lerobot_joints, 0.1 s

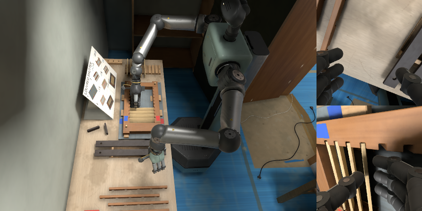R joints 83 20 -110 85 -36 9 -113, 549 68 52, 1 56 -83, -2 -83 -56, 13, tips 0 -16 145, 23 14 147, 0 14 147, -23 14 147. L joints 106 76 -115 97 -80 3 -138, 454 505 135, 0 -1 -100, 36 -93 1, 72, tips 0 46 145, 23 -44 147, 0 -44 146, -23 -44 147. Torso joints 768. Base. Camera 565 969 1289, -11 -58 -81, -99 7 9
{"right_j1.pos": 82.7, "right_j2.pos": 20.5, "right_j3.pos": -109.8, "right_j4.pos": 85.3, "right_j5.pos": -35.7, "right_j6.pos": 8.6, "right_j7.pos": -112.7, "right_grip.pos": 10, "right_thumb_x.pos": 0.0, "right_thumb_y.pos": -16.2, "right_thumb_z.pos": 144.7, "right_index_x.pos": 23.0, "right_index_y.pos": 13.9, "right_index_z.pos": 146.5, "right_middle_x.pos": 0.0, "right_middle_y.pos": 14.1, "right_middle_z.pos": 146.5, "right_ring_x.pos": -23.0, "right_ring_y.pos": 14.1, "right_ring_z.pos": 146.6, "left_j1.pos": 106.0, "left_j2.pos": 76.4, "left_j3.pos": -114.9, "left_j4.pos": 97.4, "left_j5.pos": -80.1, "left_j6.pos": 2.8, "left_j7.pos": -138.3, "left_grip.pos": 57, "left_thumb_x.pos": 0.0, "left_thumb_y.pos": 46.4, "left_thumb_z.pos": 144.8, "left_index_x.pos": 23.0, "left_index_y.pos": -43.9, "left_index_z.pos": 146.7, "left_middle_x.pos": 0.0, "left_middle_y.pos": -43.5, "left_middle_z.pos": 146.5, "left_ring_x.pos": -23.0, "left_ring_y.pos": -44.2, "left_ring_z.pos": 146.7, "t1.pos": 768.5, "forward.pos": 0.0, "left.pos": 0.0, "turn_left.pos": 0.0}

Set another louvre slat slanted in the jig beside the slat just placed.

{"right_j1.pos": 85.6, "right_j2.pos": 26.3, "right_j3.pos": -108.7, "right_j4.pos": 93.7, "right_j5.pos": -39.1, "right_j6.pos": 3.6, "right_j7.pos": -106.6, "right_grip.pos": 10, "right_thumb_x.pos": 0.0, "right_thumb_y.pos": -15.7, "right_thumb_z.pos": 144.7, "right_index_x.pos": 23.0, "right_index_y.pos": 13.6, "right_index_z.pos": 145.9, "right_middle_x.pos": 0.0, "right_middle_y.pos": 14.5, "right_middle_z.pos": 146.7, "right_ring_x.pos": -23.0, "right_ring_y.pos": 13.6, "right_ring_z.pos": 146.0, "left_j1.pos": 106.0, "left_j2.pos": 76.4, "left_j3.pos": -114.9, "left_j4.pos": 97.5, "left_j5.pos": -80.2, "left_j6.pos": 2.7, "left_j7.pos": -138.2, "left_grip.pos": 57, "left_thumb_x.pos": 0.0, "left_thumb_y.pos": 46.9, "left_thumb_z.pos": 144.8, "left_index_x.pos": 23.0, "left_index_y.pos": -44.6, "left_index_z.pos": 146.6, "left_middle_x.pos": 0.0, "left_middle_y.pos": -43.9, "left_middle_z.pos": 146.5, "left_ring_x.pos": -23.0, "left_ring_y.pos": -45.3, "left_ring_z.pos": 146.6, "t1.pos": 768.5, "forward.pos": 0.0, "left.pos": -0.1, "turn_left.pos": 0.0}
